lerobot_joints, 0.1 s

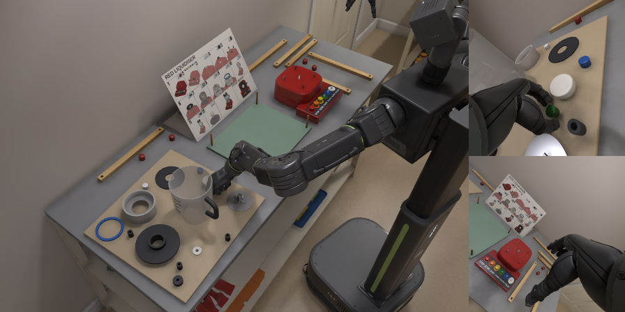R joints 145 52 -109 114 106 -72 41, 449 -153 1286, 0 0 -100, 94 35 0, 81, tips 13 -10 103, 18 89 104, 3 90 105, -11 90 102, -24 88 86. L joints 40 90 -73 107 37 -64 109, 384 548 872, 0 0 -100, -37 -93 0, 34, tips 12 -16 104, 20 -63 106, 6 -63 106, -8 -34 55, -18 -33 50. Torso joints 764. Base. Camera -378 1042 2051, 54 -40 -74, -61 -79 -1
{"right_j1.pos": 145.0, "right_j2.pos": 51.7, "right_j3.pos": -109.0, "right_j4.pos": 113.7, "right_j5.pos": 106.2, "right_j6.pos": -71.8, "right_j7.pos": 41.4, "right_grip.pos": 100, "right_thumb_x.pos": 12.5, "right_thumb_y.pos": -10.4, "right_thumb_z.pos": 103.3, "right_index_x.pos": 17.7, "right_index_y.pos": 89.1, "right_index_z.pos": 104.2, "right_middle_x.pos": 3.3, "right_middle_y.pos": 89.7, "right_middle_z.pos": 105.3, "right_ring_x.pos": -10.6, "right_ring_y.pos": 90.0, "right_ring_z.pos": 102.2, "right_little_x.pos": -23.7, "right_little_y.pos": 87.9, "right_little_z.pos": 85.7, "left_j1.pos": 39.7, "left_j2.pos": 90.0, "left_j3.pos": -73.2, "left_j4.pos": 106.6, "left_j5.pos": 36.9, "left_j6.pos": -63.7, "left_j7.pos": 109.3, "left_grip.pos": 42, "left_thumb_x.pos": 12.4, "left_thumb_y.pos": -16.3, "left_thumb_z.pos": 104.5, "left_index_x.pos": 20.2, "left_index_y.pos": -62.7, "left_index_z.pos": 105.7, "left_middle_x.pos": 5.6, "left_middle_y.pos": -62.6, "left_middle_z.pos": 105.6, "left_ring_x.pos": -8.0, "left_ring_y.pos": -34.1, "left_ring_z.pos": 55.2, "left_little_x.pos": -17.7, "left_little_y.pos": -33.1, "left_little_z.pos": 50.2, "t1.pos": 763.7, "forward.pos": 0.0, "left.pos": 0.0, "turn_left.pos": 0.0}

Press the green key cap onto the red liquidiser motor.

{"right_j1.pos": 145.0, "right_j2.pos": 51.7, "right_j3.pos": -109.0, "right_j4.pos": 113.7, "right_j5.pos": 106.2, "right_j6.pos": -71.8, "right_j7.pos": 41.4, "right_grip.pos": 100, "right_thumb_x.pos": 12.5, "right_thumb_y.pos": -10.3, "right_thumb_z.pos": 103.3, "right_index_x.pos": 17.8, "right_index_y.pos": 89.0, "right_index_z.pos": 104.3, "right_middle_x.pos": 3.3, "right_middle_y.pos": 89.6, "right_middle_z.pos": 105.3, "right_ring_x.pos": -10.6, "right_ring_y.pos": 89.9, "right_ring_z.pos": 102.2, "right_little_x.pos": -23.7, "right_little_y.pos": 87.8, "right_little_z.pos": 85.8, "left_j1.pos": 39.8, "left_j2.pos": 90.0, "left_j3.pos": -73.2, "left_j4.pos": 106.6, "left_j5.pos": 36.9, "left_j6.pos": -63.7, "left_j7.pos": 109.4, "left_grip.pos": 24, "left_thumb_x.pos": 12.4, "left_thumb_y.pos": -25.8, "left_thumb_z.pos": 104.5, "left_index_x.pos": 20.2, "left_index_y.pos": -53.2, "left_index_z.pos": 105.7, "left_middle_x.pos": 5.6, "left_middle_y.pos": -53.6, "left_middle_z.pos": 105.7, "left_ring_x.pos": -8.0, "left_ring_y.pos": -34.3, "left_ring_z.pos": 55.1, "left_little_x.pos": -17.6, "left_little_y.pos": -33.2, "left_little_z.pos": 50.2, "t1.pos": 763.7, "forward.pos": 0.0, "left.pos": 0.0, "turn_left.pos": 0.0}
